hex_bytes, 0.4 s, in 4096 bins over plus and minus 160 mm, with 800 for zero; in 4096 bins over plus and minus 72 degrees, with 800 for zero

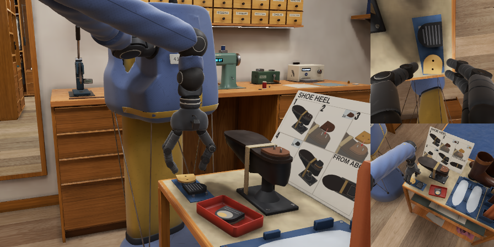R 9 351 993, -3 100 -1, -99 -3 -17, 65, tips 0 -45 176, 15 43 178, -15 43 178. Camera 416, 0 22 98, 100 0 0

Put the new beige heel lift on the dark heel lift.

72B84480D80B8027EA91D800800800800800800800800800
